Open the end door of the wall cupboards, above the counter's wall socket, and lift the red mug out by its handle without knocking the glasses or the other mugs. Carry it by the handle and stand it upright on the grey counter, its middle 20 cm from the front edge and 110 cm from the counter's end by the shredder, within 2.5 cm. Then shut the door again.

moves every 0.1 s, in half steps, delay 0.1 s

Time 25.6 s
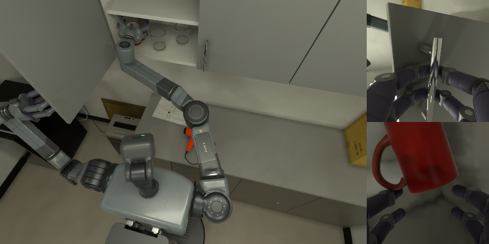C558 R434654501501507600405468503084t522448676i522552676m478552676r478448676e511676365 L366662379596490526474504597000t522514671i522501669m478493670r478506671e354757333

R491522478488496516500 Lt500510504i500489506m500489505r500509504
R482518468486496515500 Lt500509503i500489505m500490504r500508503
R481508466488496514500 Lt500499500i500499500m500502500r500498499
R483502463487496512500 Lt500483493i500519488m500523489r500477488
R490498461486496510500e520488498 Lt500472486i500535476m500537477r500463477
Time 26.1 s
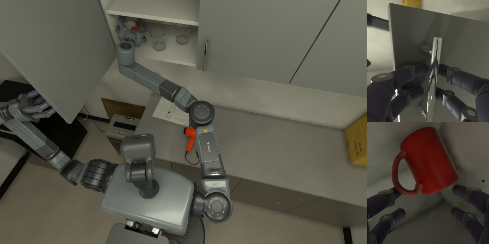C558 R431658495496516599410456503085t522448676i522552676m478552676r478448676e516677366 L366662379596490526474504597012t522523674i522492674m478485674r478513674e354757333

R494494460488496510500 Lt500478489i500530480m500530481r500468479
R497494463490498509500 Lt500487494i500519489m500517490r500478487
R493496471492498507500 Lt500493497i500508496m500509496r500487493
R493500485 Lt500499500i500502500m500501500r500495498
R497502497496500501500 Lt500496499i500506498m500506498r500491496
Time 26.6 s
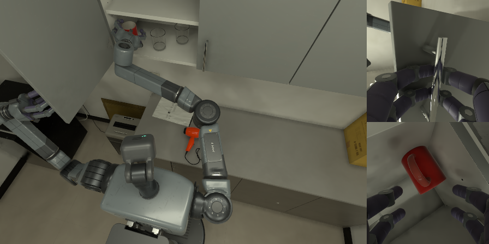C558 R429657485491525596414449505085t522448676i522552676m478552676r478448676e520675366 L366662379596490526474504597000t522514671i522501669m478494669r478507671e353757333

R501500502498500501500 Lt500485493i500521488m500521488r500475486
Lt500479489i500525482m500528483r500468480
Lt500479489i500525483m500528483
Lm500529484
Lt500479490r500469481
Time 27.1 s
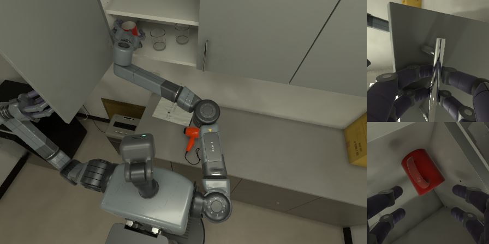C558 R428657485491526596414449506085t522448676i522552676m478552676r478448676e520675366 L366662379596489526474504597000t522514672i522502669m478494670r478506671e353758333

hold
Lt500481491i500522485m500526485r500471482
Lt500488494i500514491m500518490r500478488
R502500499 Lt500494497i500506496m500509495r500487493
Lt500501500i500498501m500501500r500496498
Lt500507502i500489505m500492503r500505502
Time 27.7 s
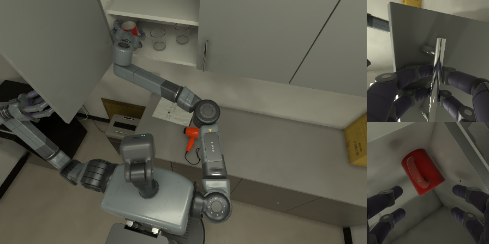C558 R428658485491526596414449506085t522448676i522552676m478552676r478448676e520675366 L366662379596489526474504597000t522515672i522501669m478493671r478507672e354758333

Lt500508502i500488505m500490503r500507502
Lt500502501i500495502m500497501r500501500
Lt500487495i500516491m500517492r500482491
Lt500474488i500533479m500534480r500467479
Lt500476489i500533479m500532481r500468480
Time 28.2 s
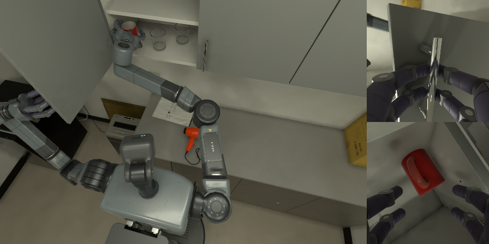C558 R428658485491526596414449506085t522448676i522552676m478552676r478448676e520675366 L366662379596489526474504597000t522514672i522499669m478492671r478507671e353758333

Lt500486493i500522488m500522487r500476486
Lt500492496i500513493m500513493r500484492
Lt500498499i500504498m500505498r500493497
Lt500505501i500496502m500496502r500502501
Lt500509503i500489505m500490504r500508503
Lr500508503
Lt500495498i500504497m500507497r500492496
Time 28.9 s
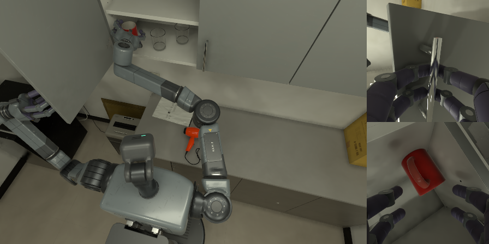C558 R428658485491526596414449506085t522448676i522552676m478552676r478448676e520675366 L366662379596490526474504597003t522519673i522497672m478489672r478509672e353758333

Lt500479491i500525485m500527486r500473485
Lt500472487i500534477m500536478r500464478
Lt500482491i500525484m500526484r500471483
Lt500489495i500517491m500517491r500480489
Lt500496498i500508496m500509496r500489495
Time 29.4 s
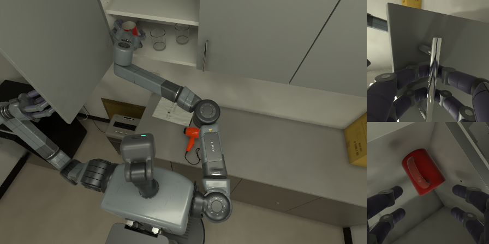C558 R429658485491526596414449506085t522448676i522552676m478552676r478448676e520675366 L366662380596490526474504597000t522513672i522501669m478494670r478506671e353757333

R499500498500498494500t500508500i500492500m500492500r500508500 Lt500502500i500500501m500499500r500498499
R500506500499496484500t500512500i500488500m500488500r500512500 Lt500509502i500491504m500491503r500507502
R501510502497494478500t500512500i500488500m500488500r500512500 Lt500509503i500489505m500490504r500508503
R500510500497492476500t500512500i500488500m500488500r500512500 Lt500501501i500498501m500498501r500501500
R500510500497492476500t500512500i500488500m500488500r500512500 Lt500485494i500517490m500519490r500481490
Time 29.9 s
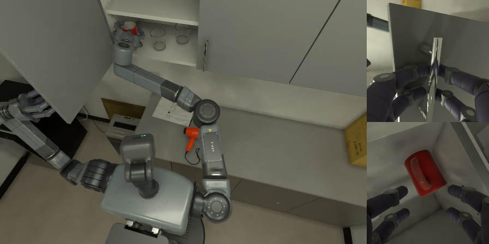C558 R428659485491528596409458504064t522459676i522542676m478542676r478458676e520674366 L366662379596490526474504597008t522522674i522494673m478487673r478512673e353757333

R501512502497492476500t500512500i500488500m500488500r500512500 Lt500473487i500533478m500535479r500465479
R499514502497492478500t500512500i500488500m500488500r500513500 Lt500477488i500530479m500531481r500468480
R498514501498494480500t500504499i500494499m500494499r500506499 Lt500486493i500520488m500520489r500476487
R496514501498494480500t500514496i500480494m500480494r500520494 Lt500493497i500511494m500512495r500485493
R496514501499494482500t500502499i500497499m500497499r500503499 Lt500499500i500503499m500503499r500494498
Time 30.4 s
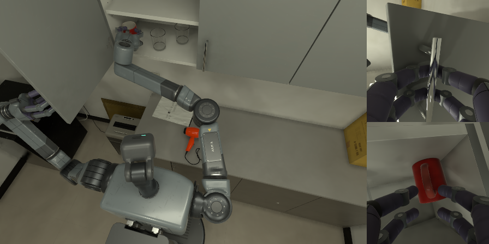C558 R428663486491532594402479498031t522476676i522526676m478526676r478475676e520673365 L366662380596490526474504597000t522514671i522501669m478494669r478507670e353758333

R497516503499494484500t500511497i500486496m500486496r500515496 Lt500506502i500494503m500494503r500503502
R499518502500496485500t500495502i500506503m500506503r500493503 Lt500509503i500489505m500489504r500508503
R497520503498496486500m500506503e495494497
R497520503498496486500i500508503r500491503 Lt500493497i500507496m500509496r500490495
R499514502499496490500 Lt500478491i500526484m500529485r500471484
